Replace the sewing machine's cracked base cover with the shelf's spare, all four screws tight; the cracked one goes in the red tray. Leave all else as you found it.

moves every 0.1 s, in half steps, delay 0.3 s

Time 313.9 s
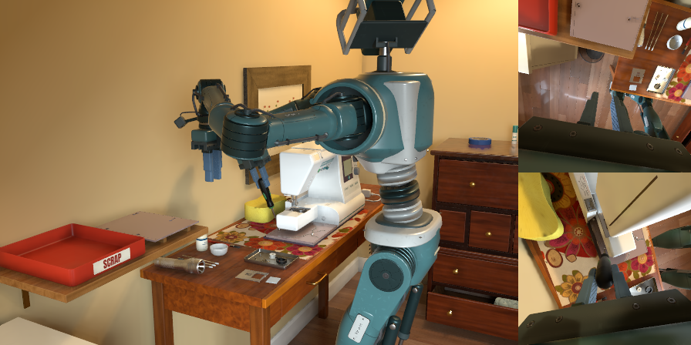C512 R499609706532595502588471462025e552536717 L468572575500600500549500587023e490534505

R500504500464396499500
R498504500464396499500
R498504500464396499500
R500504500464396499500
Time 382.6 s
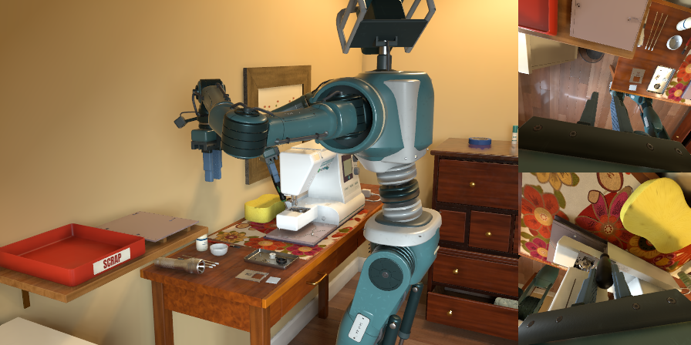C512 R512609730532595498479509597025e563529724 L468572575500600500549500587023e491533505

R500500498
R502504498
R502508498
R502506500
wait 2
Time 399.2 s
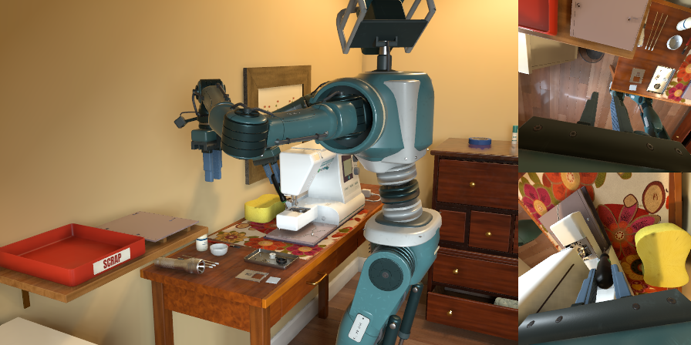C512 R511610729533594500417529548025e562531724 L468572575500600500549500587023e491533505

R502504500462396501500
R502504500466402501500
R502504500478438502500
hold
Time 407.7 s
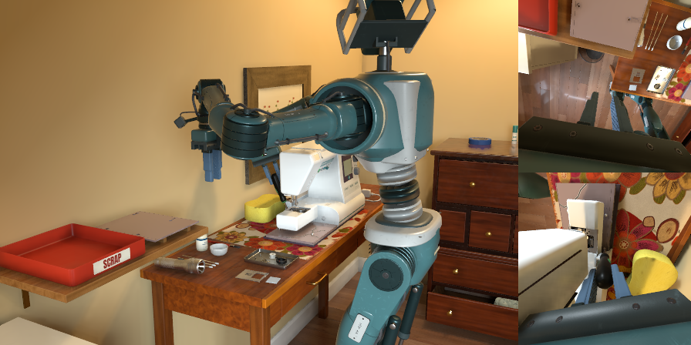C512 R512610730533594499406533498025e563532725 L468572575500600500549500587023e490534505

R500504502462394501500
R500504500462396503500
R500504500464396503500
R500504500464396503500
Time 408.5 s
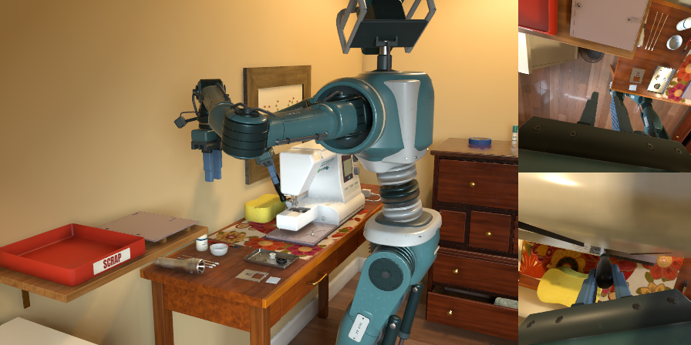C512 R512610730533594500510496401025e564534725 L468572575500600500549500587023e491533505

R500504502464396503500
R500504500464396503500
R498504500464396501500
R498504502464396501500
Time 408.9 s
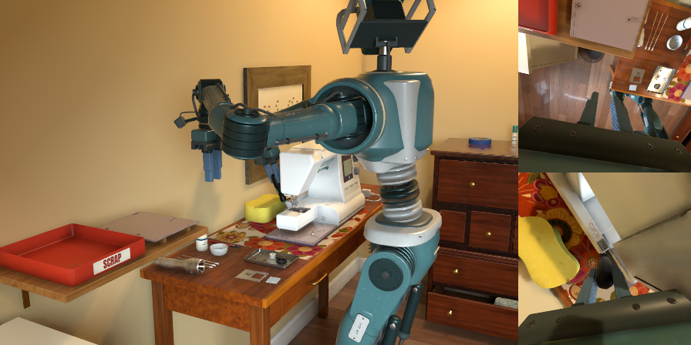C512 R512610730533594500576473441025e564535725 L468572575500600500549500587023e491533505

R498504502462396501500
R500504502462398501500
R500504500464396503500
R500504500464396503500e500496502
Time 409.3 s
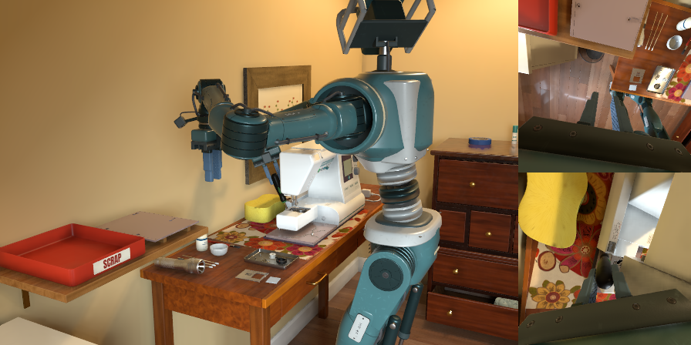C512 R512610730533594500592467520025e564536725 L468572575500600500549500587023e490533505

R498504500464396501500
R498504500466404501500
R500500500478440502500
R500496502494486503500
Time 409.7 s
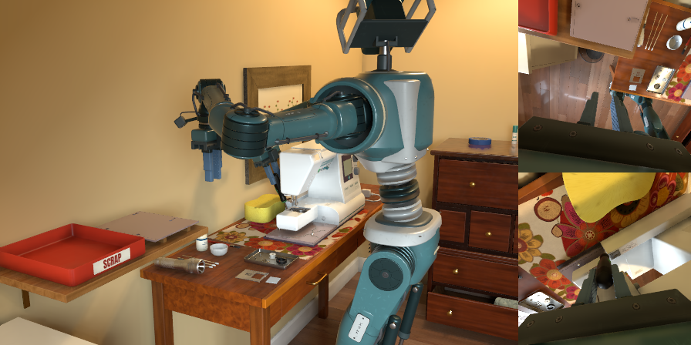C512 R511610730533594500549483586025e564536725 L468572575500600500549500587023e491533505

R498496500514540501500
R498496500530582499500
R500498500536600501500
R500498500536602501500
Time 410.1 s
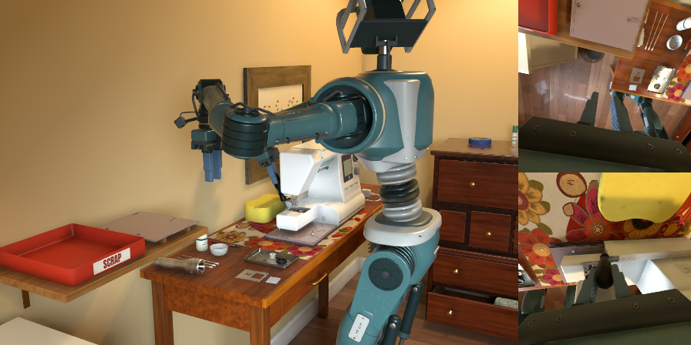C512 R511610730533595499537488592025e565536726 L468572575500600500549500587023e491533505

R500498500536602499500
R500500500536604499500
R500500500536604501500e496492500
R502500500536604501500
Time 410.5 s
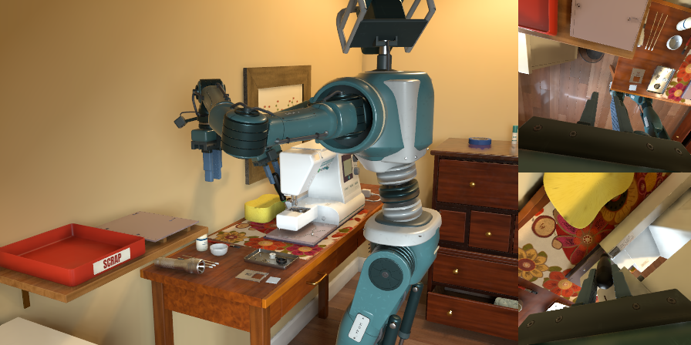C512 R511609730532595500585471545025e565536726 L468572575500600500549500587023e491533505

R502498500536604499500
R500498500536604499500
R500500498536604499500
R500500498538604499500
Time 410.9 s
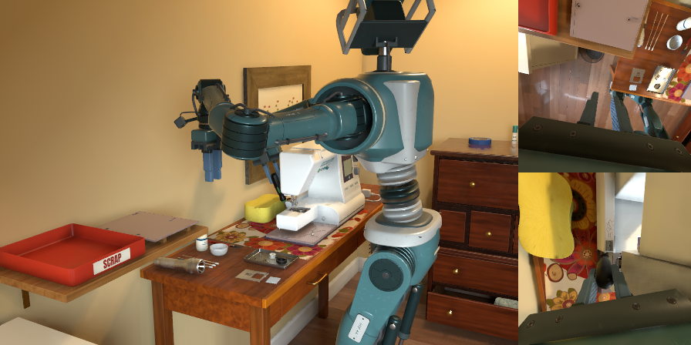C512 R512609730532595499584471455025e565534726 L468572575500600500549500587023e490534505

R500500500538602501500
R500500500536602501500e500488500
R500500500536604499500
R500498500536604499500
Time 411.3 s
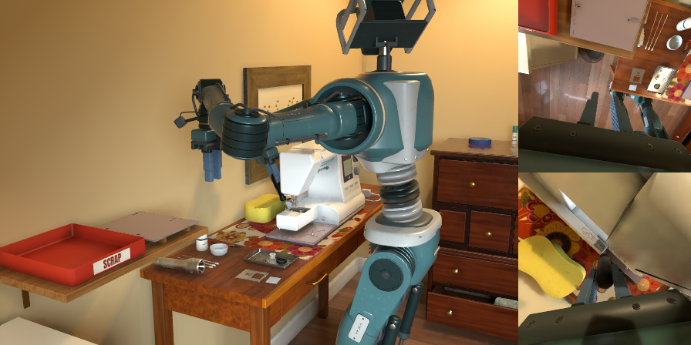C512 R512609730532595500526491404025e565534725 L468572575500600500549500587023e490534505

R500500500538604499500
R500500500538604499500
R500500498536604501500
R500498498536604501500
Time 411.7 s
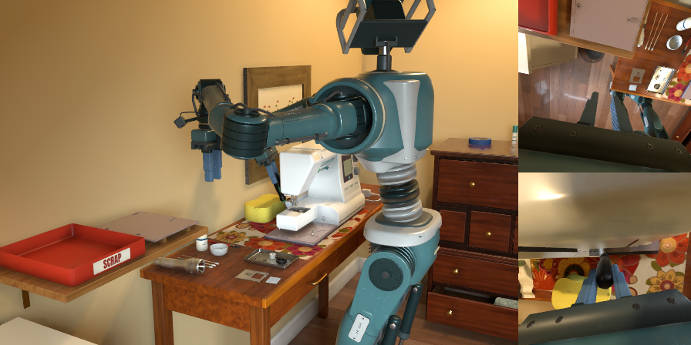C512 R512609730533594500450517415025e564532725 L468572575500600500549500587023e490533505

R498500500536604501500
R498500500536604499500e495490494
R500500500536604499500
R500498500538602499500
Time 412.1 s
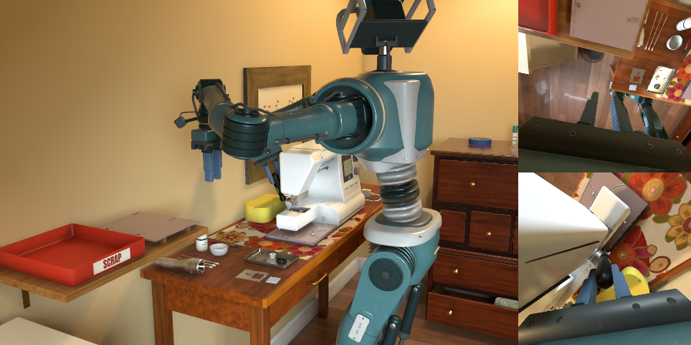C512 R512609730532595499409531472025e564532725 L468572575500600500549500587023e490533505

R500500500536602499500
R500500500536604499500
R500500500536604499500
R500500500534596499500
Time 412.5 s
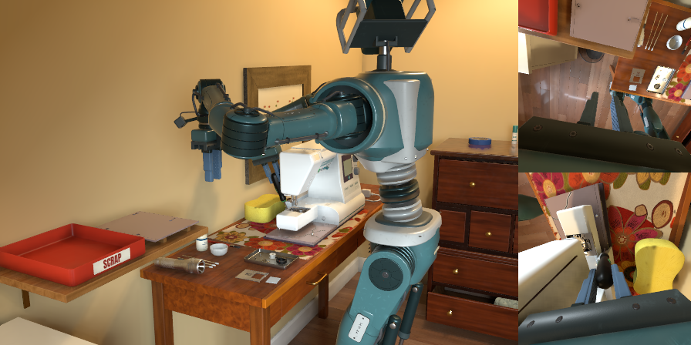C512 R511609730533595500424526560025e563530724 L468572575500600500549500587023e491533505

R502504500522560500500
R502506500508522501500
hold
hold
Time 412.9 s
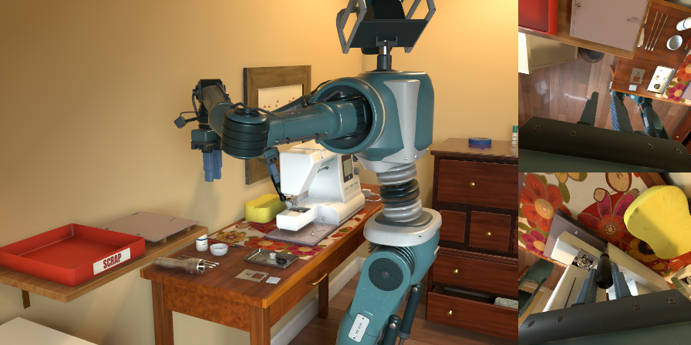C512 R512610730533594500477508597025e562529724 L468572575500600500549500587023e491533505

R500504500484456501500
R498504500468414501500e502504500
R498504500464398501500
R500504500462394501500
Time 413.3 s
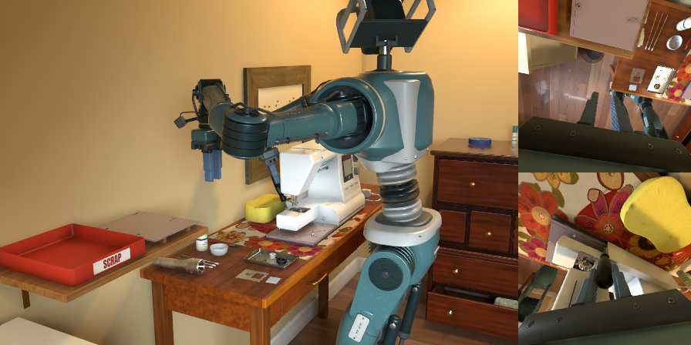C512 R512610730533594500475509596025e562529724 L468572575500600500549500587023e491533505

R500504500462394503500
R502504502462396503500
R500504502462396503500
R500504500462396501500
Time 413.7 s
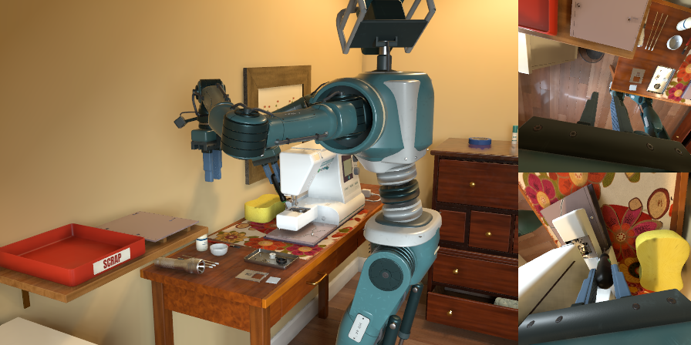C512 R512610730533594500413531538025e562531724 L468572575500600500549500587023e491533505

R500504500464394501500
R500504500462394503500
R500504502462396503500e504502504
R500504502462396501500
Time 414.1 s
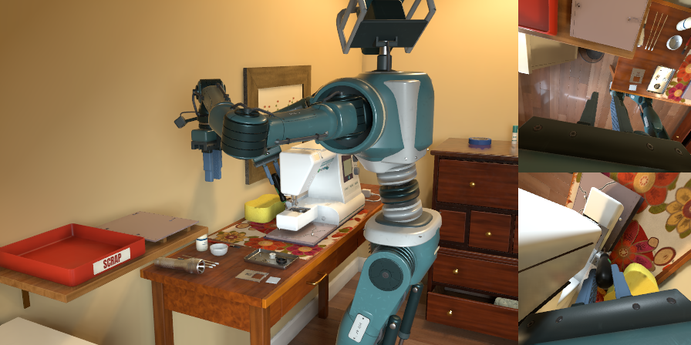C512 R512610729533594500415530457025e563533725 L468572575500600500549500587023e491533505

R500504502462396501500
R500504502462396503500
R500504502462396503500
R500504500464396503500
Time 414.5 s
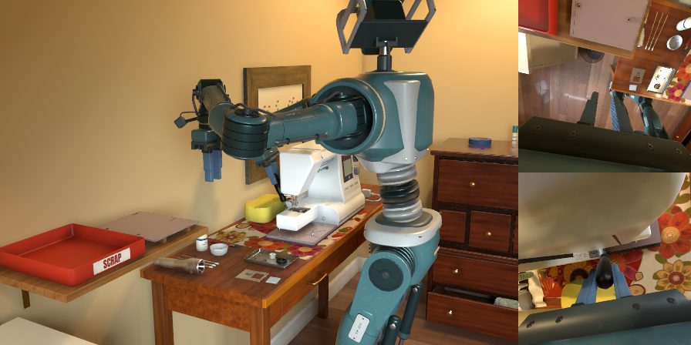C512 R512610730534594500472509404025e564533725 L468572575500600500549500587023e490533505

R500504500464396503500
R500504502462396501500
R498504502462396501500e502498500
R498504502462398501500
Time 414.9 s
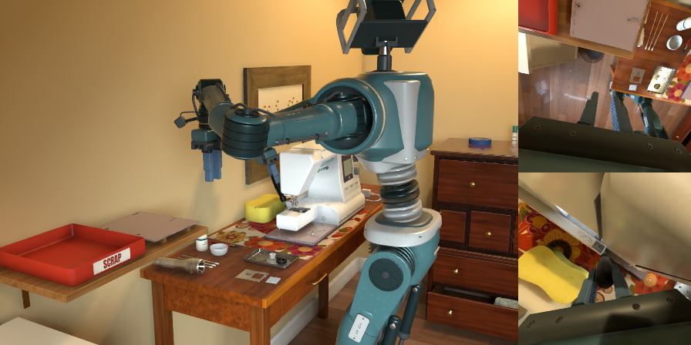C512 R512610730533594500548483414025e564535725 L468572575500600500549500587023e490533505

R500504500464398501500
R500504500464396503500
R500504502462396503500
R498504502462396501500
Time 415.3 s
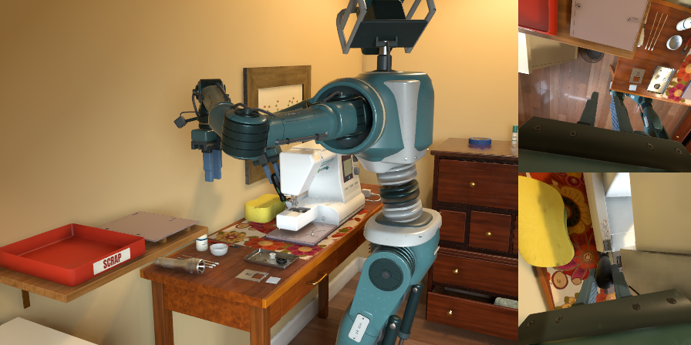C512 R512610730534594500592467478025e564535725 L468572575500600500549500587023e490533505

R498504500464396501500
R500504500464396503500
R500504500462398503500
R498504502466404501500
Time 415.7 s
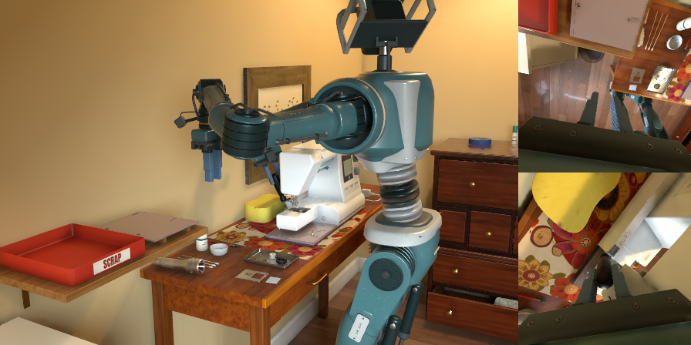C512 R511610730534594500577473558025e564536725 L468572575500600500549500587023e490533505

R498500500478440502500
R500496500494486503500
R500496500514540503500
R498496500530582501500e498490500
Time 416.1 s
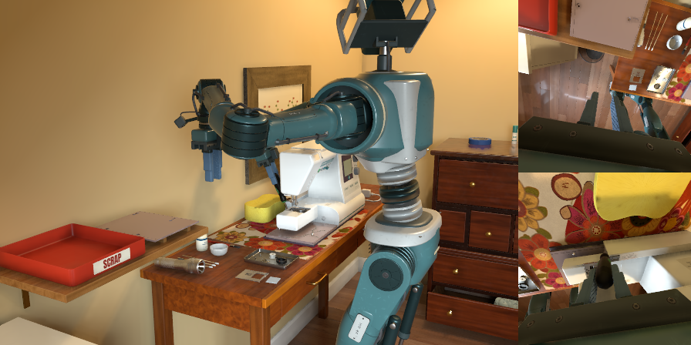C512 R511610730533594499526492596025e565537725 L468572575500600500549500587023e490533505

R498498500536600499500
R498498500536602499500
R502500500536604501500
R502500502536604501500
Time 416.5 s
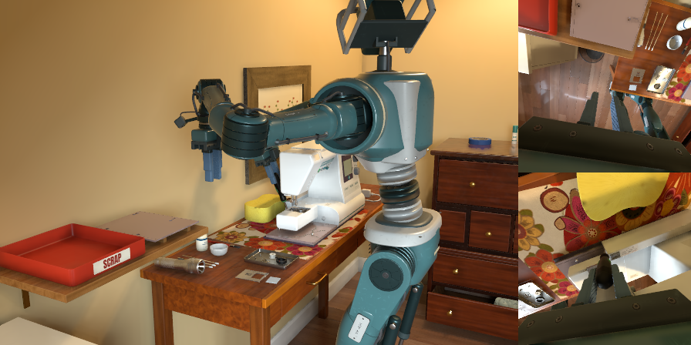C512 R511609730533595500561479577025e565536726 L468572575500600500549500587023e490534505

R502500502536604499500
R500500500536604499500e496492498
R500498498536604499500
R500498498538602499500
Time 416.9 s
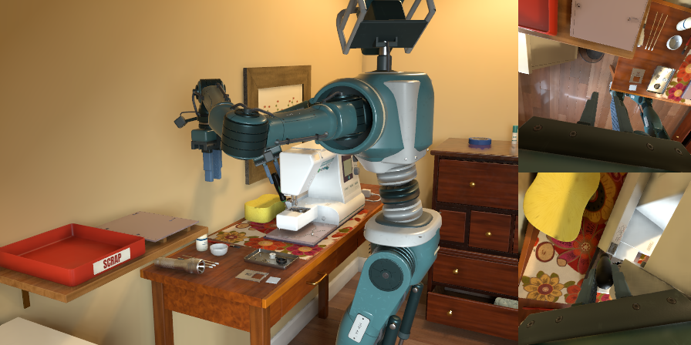C512 R512609730532595499594468494025e565536726 L468572575500600500549500587023e490534505

R500500500538602499500
R500500500536604501500
R500498500536604501500
R500498500536604501500
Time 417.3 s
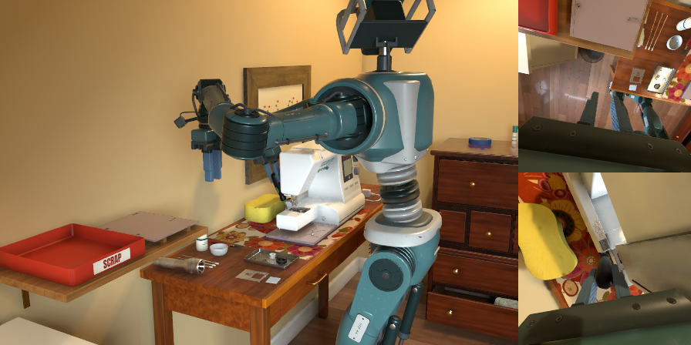C512 R512609730533594500567476430025e565534725 L468572575500600500549500587023e490534505

R500500498538604499500e498488498
R500500500538604499500
R500500498536604499500
R500500500536604501500
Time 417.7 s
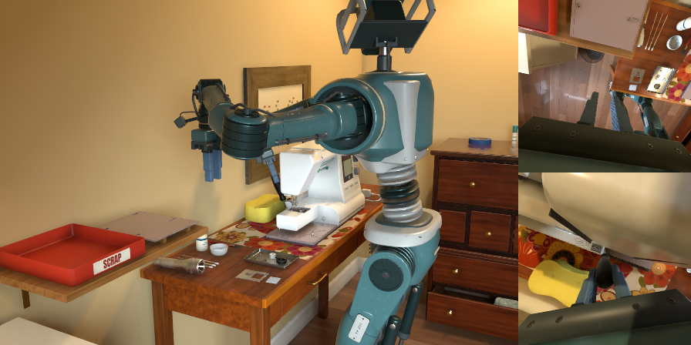C512 R512609730532595499496501400025e565534726 L468572575500600500549500587023e490534505

R500500500536602501500
R498500500536604499500
R500500500536604499500
R500500500538604499500e496490496
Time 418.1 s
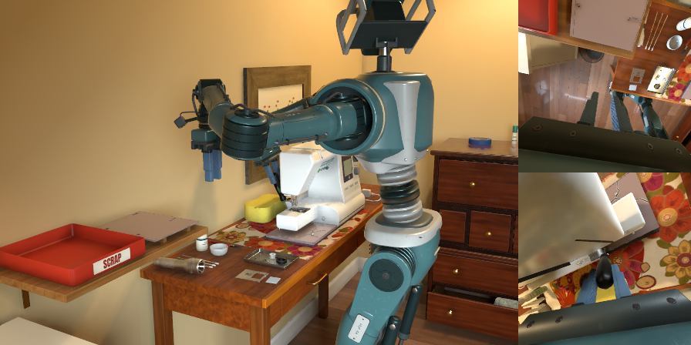C512 R512609730532595500422526443025e564532725 L468572575500600500549500587023e490534505

R500498500538604499500
R500500500536604499500
R498500500536602501500
R498500500536602501500
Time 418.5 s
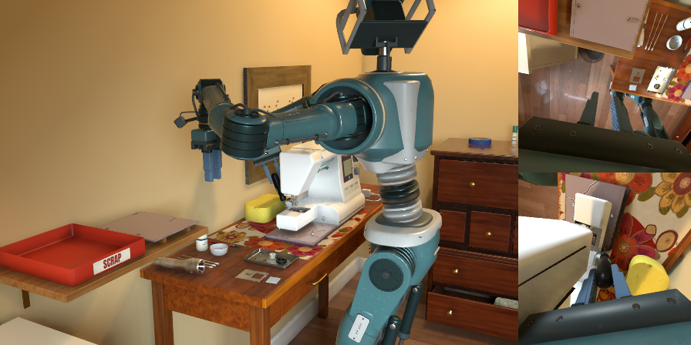C512 R512609730533595500408532523025e563530725 L468572575500600500549500587023e490533505

R498498500536604499500
R502500500534598499500e494490497
R502504500522560500500
R502506500508522499500
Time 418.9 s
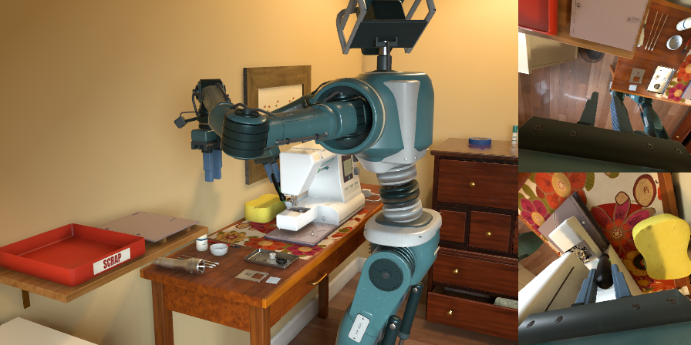C512 R511609730532595500445519581025e563530724 L468572575500600500549500587023e490534505

R502506500
hold
hold
R500500500
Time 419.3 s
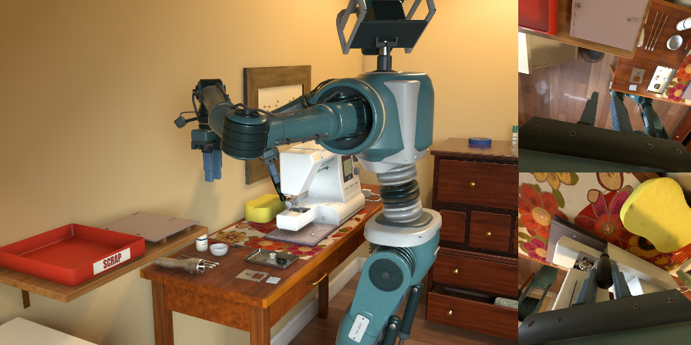C512 R511610730533594500479507598025e562528724 L468572575500600500549500587023e490534505

R498496500
hold
R500496500
hold
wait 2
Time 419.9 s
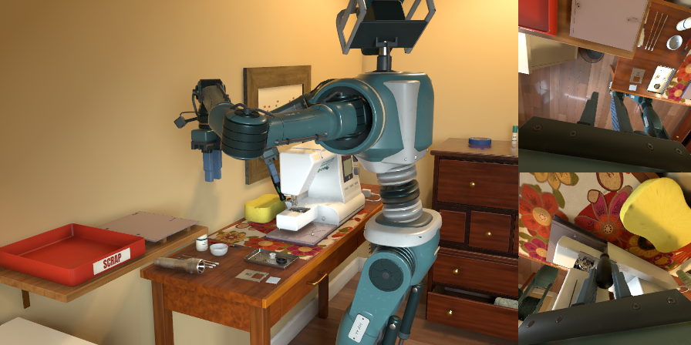C512 R511609730533594499479508598025e562528724 L468572575500600500549500587023e490534505

hold
R502500500
R502504500
R504508500
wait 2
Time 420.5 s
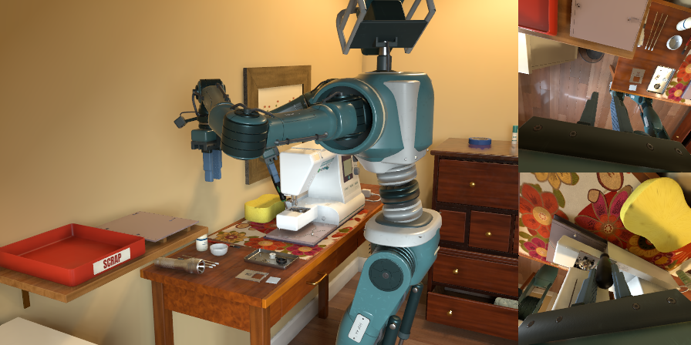C512 R511609730533594499479508597025e562528724 L468572575500600500549500587023e490534505

R500502500484456501500
R498504500470414501500
R498504500464398501500
R500504500464396501500
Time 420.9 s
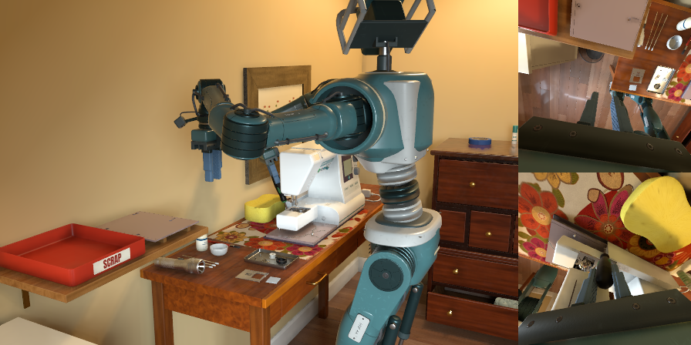C512 R512610730533595499467512594025e562529724 L468572575500600500549500587023e490534505

R500504500462396501500
R500504500462396501500
R500504500462396501500
R502504500464396501500e505502506
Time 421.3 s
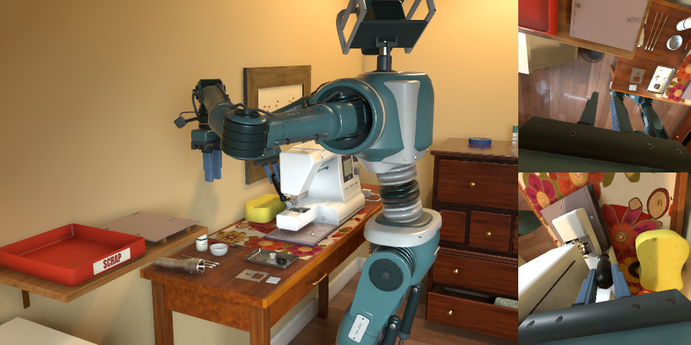C512 R512610730533594500413531538025e563531724 L468572575500600500549500587023e490534505

R502504500462396503500
R500504502462396501500
R500504502464398501500
R500504500464398501500
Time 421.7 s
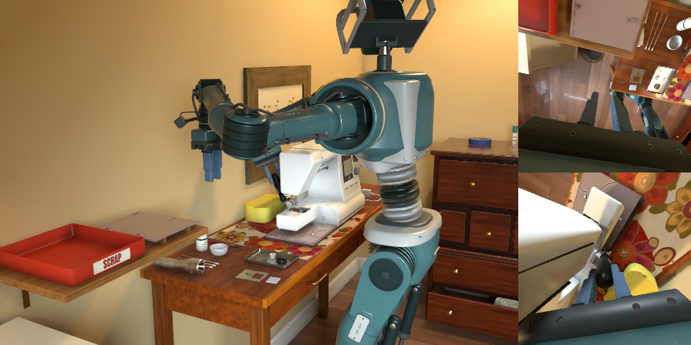C512 R512610729533594500411531467025e563532725 L468572575500600500549500587023e490533505

R500504502462396501500
R500504502462396501500
R500504502462396503500
R500504500464396503500e506498503
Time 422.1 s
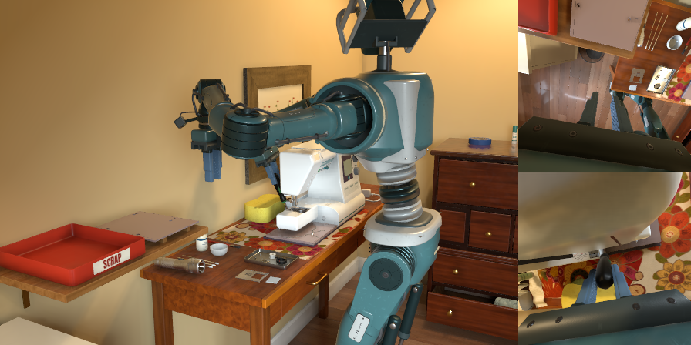C512 R512610730533594500472510405025e564534725 L468572575500600500549500587023e491533505

R500504500464398501500
R500504502462396501500
R500504502462396501500
R500504502462396501500
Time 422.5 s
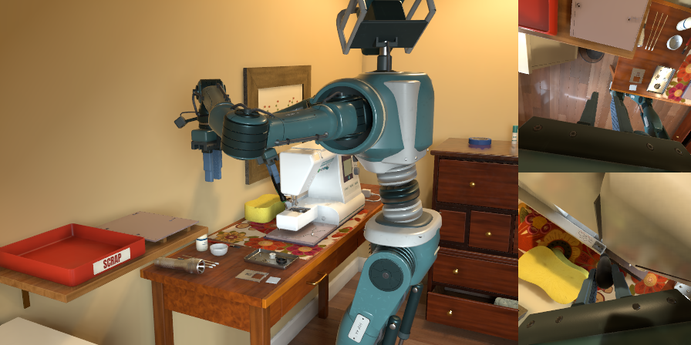C512 R512610730533594500547483413025e564534725 L468572575500600500549500587023e490534505

R500504500464398501500
R500504500464398501500
R500504500462396501500
R500504502462396501500e500498500
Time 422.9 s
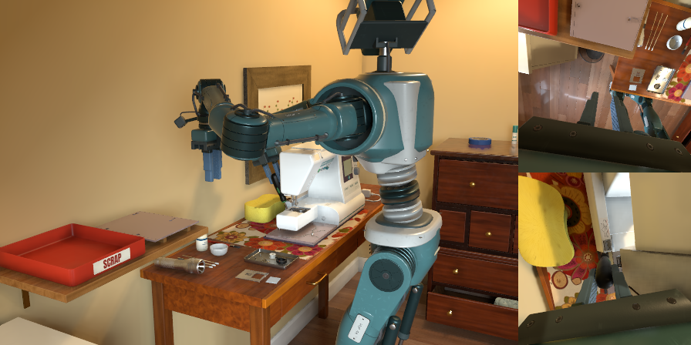C512 R512610730533594500590468469025e564535725 L468572575500600500549500587023e490534505

R500504500462396501500
R498504500464396501500
R498504500464396501500
R500504500466404501500
